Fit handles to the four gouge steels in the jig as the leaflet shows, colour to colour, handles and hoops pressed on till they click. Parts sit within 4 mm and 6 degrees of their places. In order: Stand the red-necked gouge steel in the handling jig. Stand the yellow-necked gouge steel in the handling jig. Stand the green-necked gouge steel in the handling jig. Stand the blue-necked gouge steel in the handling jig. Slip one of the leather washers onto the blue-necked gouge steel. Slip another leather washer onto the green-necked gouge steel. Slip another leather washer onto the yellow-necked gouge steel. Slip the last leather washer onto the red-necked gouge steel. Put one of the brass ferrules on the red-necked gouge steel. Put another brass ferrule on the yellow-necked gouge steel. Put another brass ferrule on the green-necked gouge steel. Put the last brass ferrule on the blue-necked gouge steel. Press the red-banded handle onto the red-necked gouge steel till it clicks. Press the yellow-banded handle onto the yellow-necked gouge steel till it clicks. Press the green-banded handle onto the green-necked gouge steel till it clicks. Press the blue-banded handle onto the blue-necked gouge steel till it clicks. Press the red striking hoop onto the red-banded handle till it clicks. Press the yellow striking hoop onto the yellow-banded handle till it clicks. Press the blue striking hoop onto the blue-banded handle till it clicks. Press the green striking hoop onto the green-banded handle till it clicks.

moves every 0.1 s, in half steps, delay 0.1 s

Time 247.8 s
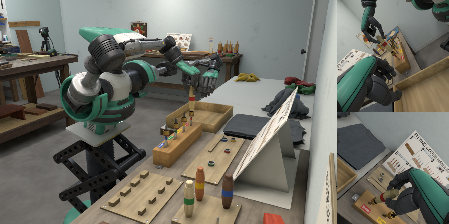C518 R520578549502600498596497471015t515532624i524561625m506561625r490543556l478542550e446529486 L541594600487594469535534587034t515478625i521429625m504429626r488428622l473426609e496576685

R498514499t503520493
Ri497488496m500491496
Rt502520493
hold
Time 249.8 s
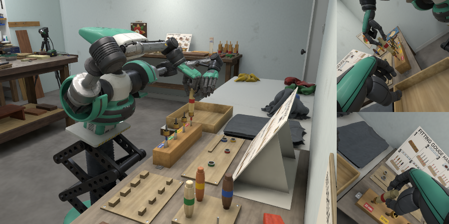C518 R521579549498600503596503471015t515531624i523561626m505561625r490543556l478542550e446530485 L541594600487594469535534587034t515478625i521429625m504429626r488428622l473426609e496576685

Rt502518494i498489496m500492496
Rt502517494
R500498500t502516495i498490497m501493497
hold
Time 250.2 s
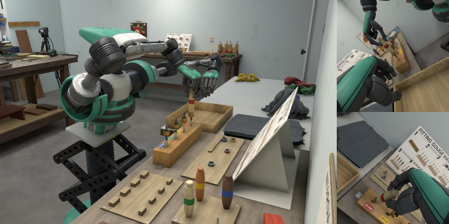C518 R521579549498600503596503471015t515531624i523561626m506561624r490543556l478542550e446530485 L541594600487594469535534587034t515478625i521429625m504429626r488428622l473426609e496576685

R499500502497500497500t502518494i498489496m500492496
R497502503494498493500
R497502503494500493500
hold
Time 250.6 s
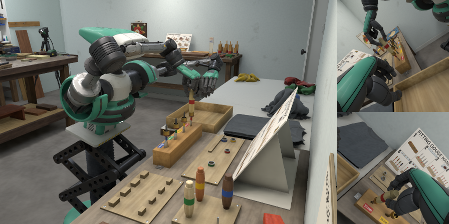C518 R520580549502600500596498472015t515531624i523561626m506561624r490543556l478542550e446530485 L541594600487594469535534587034t515478625i521429625m504429626r488428622l473426609e496576685

R500500500500500500500t502520493
hold
Rt503524491i498486495m500489495l500500501
R498500499t505535484i497480492m499484492
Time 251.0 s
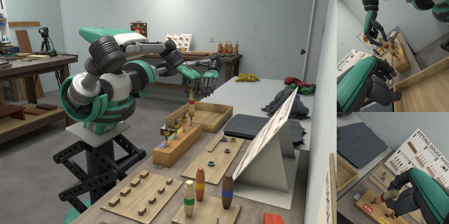C518 R520580549502600500596498472015t515531624i523562626m506561624r490543556l478542551e446530485 L541594600487594469535534587034t515478625i521429625m504429626r488428622l473426609e496576685

R498504499t505536483i497479491m499483491
R500512500
R500518500m500482491l501500500
R498524499
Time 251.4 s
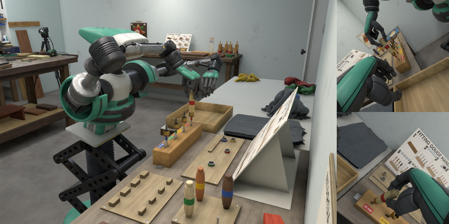C518 R521581549502600500596498472014t515532624i522562626m505561624r490543556l478542551e446530485 L541594600487594469535534587034t515478625i521429625m504429626r488428622l473426609e496575685

R498530499t504534484i498480491m501483491
R500530500i498481492m501485493
R501528498
R501514498t504536483m499484493e499498502
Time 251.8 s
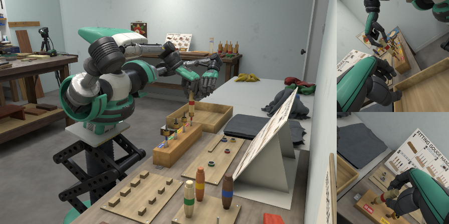C518 R520581549503600500596497471014t515532624i523562625m506561624r490543556l478542551e446530485 L541594600487594469535534587034t515478625i521429625m504429626r488428622l473426609e496575685

R501500498e496494505
R500488500
R500478500
R499478502
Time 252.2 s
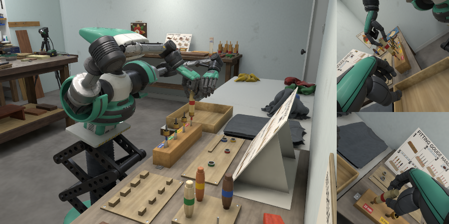C518 R521579549502600500596498471014t515532624i523562625m506561625r490543556l478542551e446529485 L541594600487594469535534587034t515478625i521429625m504429626r488428622l473426609e496576685

R497488501t504534484
Rt504533485i498481493m499484492
hold
R500502500t503525490i498486495m499488494
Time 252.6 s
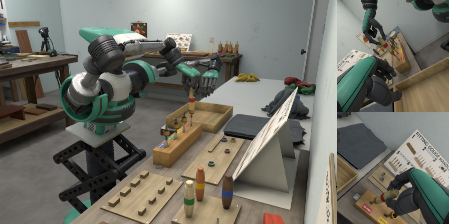C518 R520578549502600500596498472014t515532624i524561625m506561625r490543556l478542551e445529486 L541594600487594469535534587034t515478625i521429625m504429626r488428622l473426609e496576685

R499512497t501509498i498496499m500496499
R499520497t500499500i499501500m500501500
R501516498t500499500i499502500
Rt500499500i499502500m500502500
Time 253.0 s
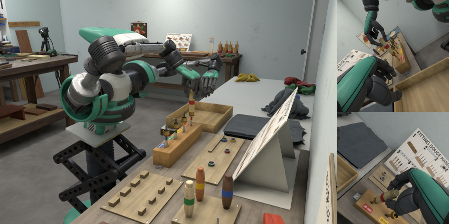C518 R521581548502600500596498472018t515530624i524563626m506562625r490543556l478542551e446530485 L541594600487594469535534587034t515478625i521429625m504429626r488428622l473426609e496576685

Rt500499500i499502500m500503500
R498496499t500495500i500505500m500506500r500499501l500499501
R498474499t500489500i500509500m500510500r500497503l500500503
R499450497t500492500i501507500m500508500r500498506l500498505
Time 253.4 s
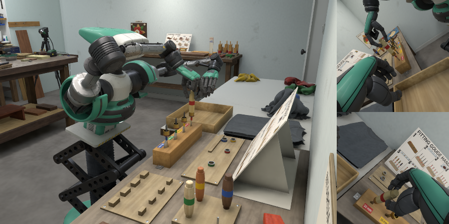C518 R520577548502600500596498471034t515522624i523571626m506571625r490541558l478541553e446530485 L541594600487594469535534587034t515478625i521429625m504429626r488428622l473426609e496576685

R500444491m500504500r500499504l500499503e486486503
R499452478r500500503l501498504
R499470443r500500502
R499490408500498500500r500500502l501499503
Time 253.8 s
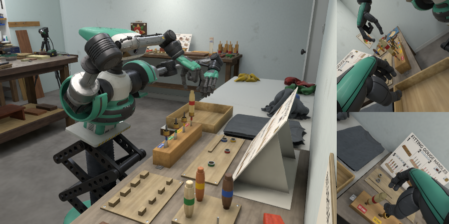C518 R520569543502600500596498472038t515520624i524573626m506573625r490540562l479539557e442529482 L541594601487594469535534587034t515478625i521429625m504429626r488428622l473426609e496575685

R497504385500496500500r500500502e449534432
R495512380500494500500r500500502e444538434
R495514380500494500500r500500502l500500501e446544437
R496518383499494502500e450546445
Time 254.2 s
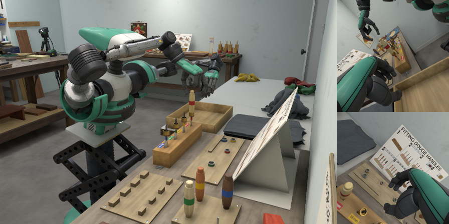C518 R520571517502600500597498475038t515520624i524573626m506573625r490540565l479539559e430537468 L541594600487594469535534587034t515478625i521429625m504429626r488428622l473426609e496575685

R496520383499494502500e451548452
R497522381500494500500e452548460
R497522381e453544467
R496524383498496499500e459540474
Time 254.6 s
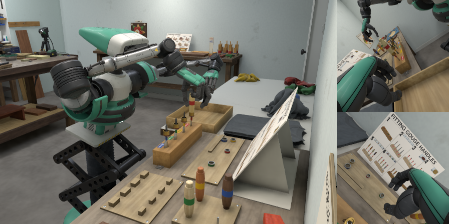C518 R519575492502600500598498479038t515520624i524573626m506573625r490540566l479539560e420547459 L541594600487594469535534587034t515478625i521429625m504429626r488428622l473426609e496576685

R496524383498494499500e464538478
R498524384500494500500
R496526383500496500500
R496530383500494500500
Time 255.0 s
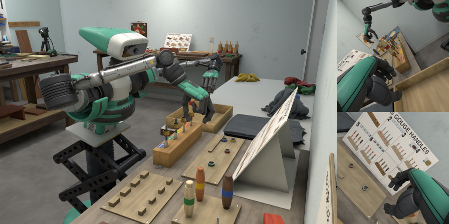C518 R519581467502600500599498483038t515520624i524573626m506573625r490540566l479539560e413555455 L541594600487594469535534587034t515478625i521429625m504429626r488428622l473426609e496575685

R498530384498494499500
R498530384498496499500e493518495
R497532387498496499500e502512496
R498532394500496500500
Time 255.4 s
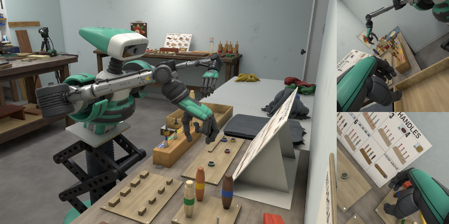C518 R518587442502600500599498487038t515520624i524573626m506573625r490540566l479539560e412560454 L541594600487594469535534587034t515478625i521429625m504429626r488428622l473426609e496576685

R496532418
R498530445
R499516471498500499500
hold
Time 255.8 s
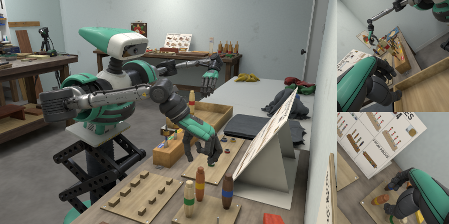C518 R518593428501600500599499488038t515520624i524573626m506573625r490540566l479539560e414563453 L541594600487594469535534587034t515478625i521429625m504429626r488428622l473426609e496575685

hold
hold
R499520502
R502540501
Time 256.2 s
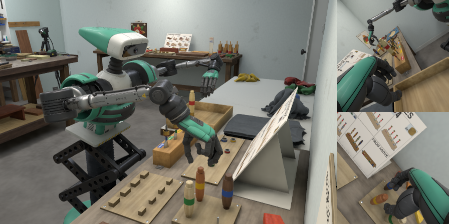C518 R518595428502600499599498488038t515520624i524573626m506573625r490540566l479539560e414563453 L541594600487594469535534587034t515478625i521429625m504429626r488428622l473426609e496575685

R500546500
R498540499
R500532500
R499526502
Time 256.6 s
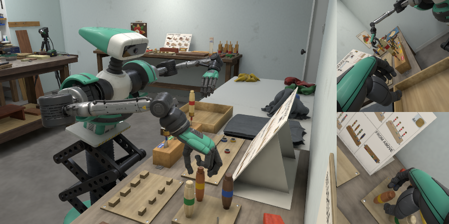C518 R518604428501600499599499488038t515520624i524573626m506573625r490540566l479539560e413566452 L541594600487594469535534587034t515478625i521429625m504429626r488428622l473426609e496575685

R500514500
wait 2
R499498502
Rt500503500i500496500m500497500
Rt500509500i500490500m500492500
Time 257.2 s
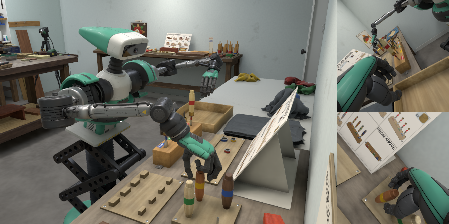C518 R518605428502600499599498488038t515520624i524573626m506573625r490540566l479539560e413567452 L541594600487594469535534587034t515478625i521429625m504429626r488428622l473426609e496575685

Rt500512500m500489500
Rt501510498i499495499m500496499l500500499
Rt501500500i500497500m500499500l501500500
Rt501506499i499494499m500496499
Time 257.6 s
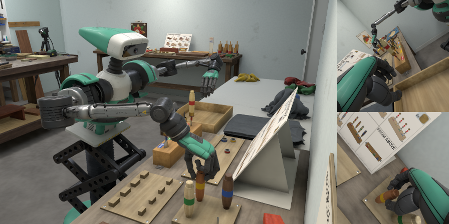C518 R518605428502600499599498488021t515530624i523565626m506565625r490540566l479539559e413567452 L541594600487594469535534587034t515478625i521429625m504429626r488428622l473426609e496575685

Rt502519494i499487496m500489496r500501498l500501498
Rt502523492i498488496m500489496r500500497l500500497
R500494500t502523492i498488496r500500497l501500497
R500472500m499490496r500500497l501501497e504486502
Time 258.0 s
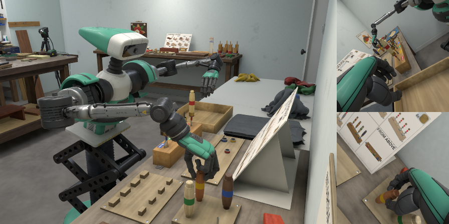C518 R518605428501600499599498488017t515530624i524562625m507563625r490540563l479539557e413567452 L541594600487594469535534587034t515478625i521429625m504429626r488428622l473426609e496575685

R498444504t502521493i498489496r500500497l501501498e506478502
R497428516t502520493i498490496m499491496r500500497l500500498e502476505
R498426534t502518494i499491497m500492497r500500497l500500498e502474505
R496432568t502517494l500500498
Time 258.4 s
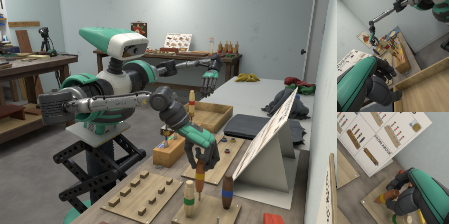C518 R518594431502600499599498488017t515530624i524562625m506563625r490540560l479540554e413562453 L541594600487594469535534587034t515478625i521429625m504429626r488428622l473426609e496575685

R495442598r500501498l500501498
R492452614t502518494i498491497
R491458620t502520493i498490497m499491496r499501498l500501499
R492462623t503523492i497488496m499489495r499501499l500501499e500470509
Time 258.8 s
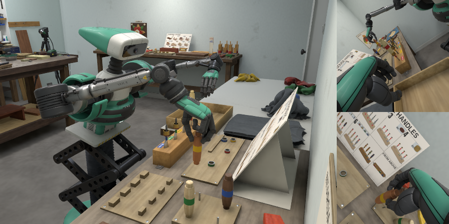C518 R517582452502600499599498488017t515531624i524562625m506563625r490541557l479541552e410558454 L541594600487594469535534587034t515478625i521429625m504429626r488428622l473426609e496575685

R494464624t503524491
R494466624t503525491i498486496m500487495r500502499
R494468624
R492472623i498486495
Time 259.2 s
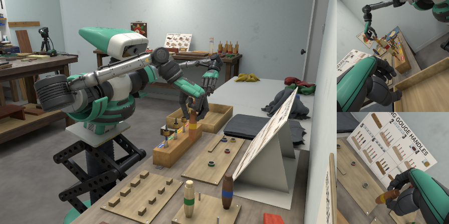C518 R515575478502600499599498488016t515531624i524562626m506562625r490543556l478542551e413552456 L541594600487594469535534587034t515478625i521429625m504429626r488428622l473426609e496576685

R491474625t503523492i497488496m500489495e532458522
R493474626501498503500t502520493i497490496m500490495e537450529
R493476626t502518494i498491497m500491496e541448535
R492482623t502516495i498492497m500492497
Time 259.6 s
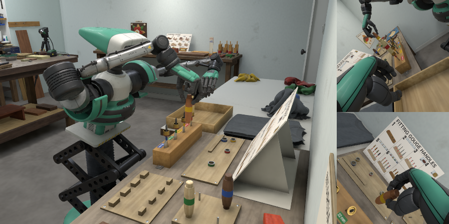C518 R514570505501600499599499488017t514530624i524562626m506562625r490543556l478542551e421542462 L541594600487594469535533587034t515478625i521429625m504429626r488428622l473426609e496575685

R493488617
R494496593
R495504566
R496504533t502518494i499490497m500491496
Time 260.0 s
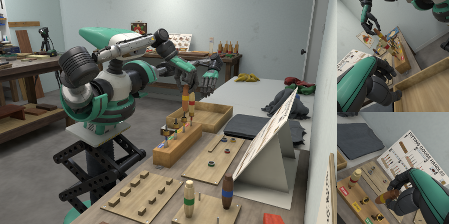C518 R512568528500600499599500489017t515530624i524562625m506562625r490543556l478542551e430535470 L541594600487594469535534587034t515478625i521429625m504429626r488428622l473426609e496576685

R498502510t502519494e499492506
R500500500t502520494i498490497m500490496
hold
R500500500501500498500t502519494
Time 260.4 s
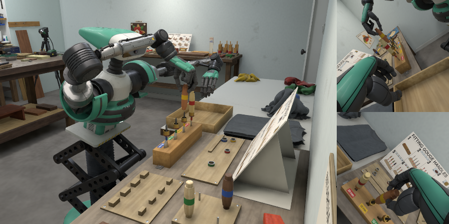C518 R512569530500600500599500489017t515530624i524562626m506562625r490543556l478542551e430534470 L541594600487594469535534587034t515478625i521429625m504429626r488428622l473426609e496576685

R498506499501500494500
R496512500500500491500t502517495i498491497m499491496
R496520500
R497528501t502516495
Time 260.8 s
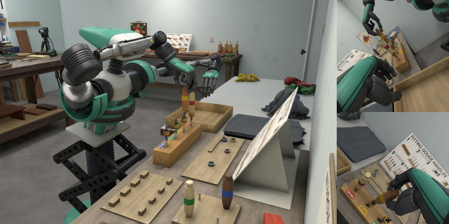C518 R512570531505600500599495489017t515530624i524562626m506562625r490543556l478542551e428535469 L541594600487594469535534587034t515478625i521429625m504429626r488428622l473426609e496576685

R500534500m500492496
R500534500t502517495
R500526500
R500518500t502518494m500491496
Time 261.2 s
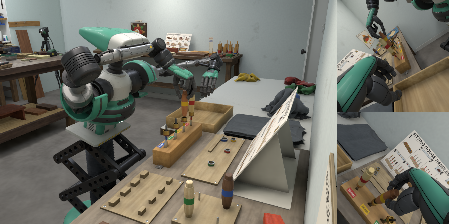C518 R512578531504600500599496489017t515530624i524562626m505562625r490543556l478542551e429537468 L541594600487594469535534587034t515478625i521429625m504429626r488428622l473426609e496576685

Rt502519494i499490497
Rt502520493m500490496
hold
hold
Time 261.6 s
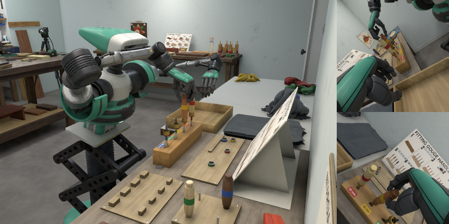C518 R512579530504600500599496489017t514530624i525562626m506562625r490543556l478542551e429538467 L541594600487594469535534587034t515478625i521429625m504429626r488428622l473426609e496576685

hold
Rt503527490i497486495m500486494
R500500500t505534485i496482493m500482492
R500506500t505535484m499482491
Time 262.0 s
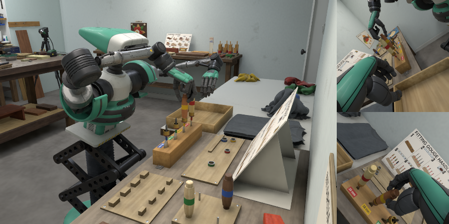C518 R512579531505600500599495489016t514531624i524561626m506563625r490543556l478542551e429537468 L541594600487594469535534587034t515478625i521429625m504429626r488428622l473426609e496576685

R500514500i496481493
R498520499t504533486i497482493m499482491
R498524499t505531487e500500500
R498528499499500502500
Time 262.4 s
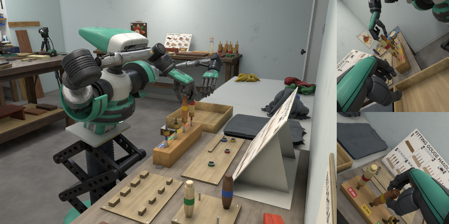C518 R512580531506600500599494489015t514532624i524561626m504562625r490543556l478542551e429538467 L541594600487594469535534587034t515478625i521429625m504429626r488428622l473426609e496575685

R500528500t504530488i496484494m501485494
R500520500t504529488i496484494
R501506498
R501492498i497484494
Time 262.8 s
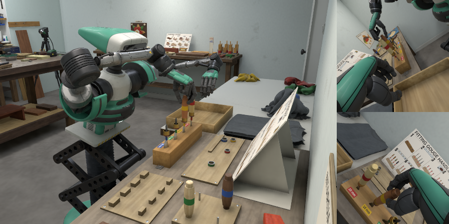C518 R512581531506600499599494488016t515531624i524561625m505562625r490543556l478542551e429537467 L541594600487594469535534587034t515478625i521429625m504429626r488428622l473426609e496575685

R498480499
R497474501t503528489m500486494
R497482501i497485495
Rt503527490
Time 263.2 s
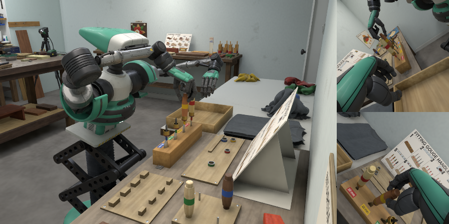C518 R512577530505600499599495489016t515531624i524561626m505562625r490543556l478542551e429537468 L541594600487594469535534587034t515478625i521429625m504429626r488428622l473426609e496575685

R500498500t503526490
Rt503525490i498486494m501487494
R499506502t502515495i499492497m501493497
R497518503t500502500i499500500m500499500
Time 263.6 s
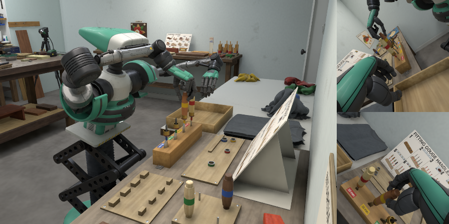C518 R512577530505600499599495489016t515531624i525561625m505562625r490543556l478542551e429537468 L541594600487594469535534587034t515478625i521429625m504429626r488428622l473426609e496575685

R497522501t500499500i499501500m499501500
R500512500t500499500i499502500m499502500
Rt500499500i500502500m500502500
Rt500498500i500503500m500503500
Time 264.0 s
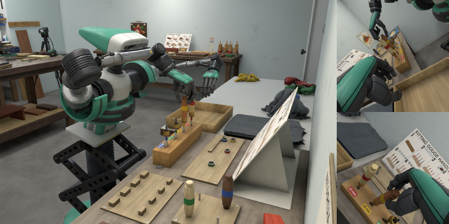C518 R512580531505600499599495489021t514528624i524564626m504564625r490543556l478542551e430538467 L541594600487594469535534587034t515478625i521429625m504429626r488428622l473426609e496575685

R498488499t500493500i500508500m500508500r500499502l500499502
R498464499t500491500i500510500m501510500r500499504l500499503e492486508
R500446496m501506500l501497504
R498444488t501497500m502502500r500498506l501499505
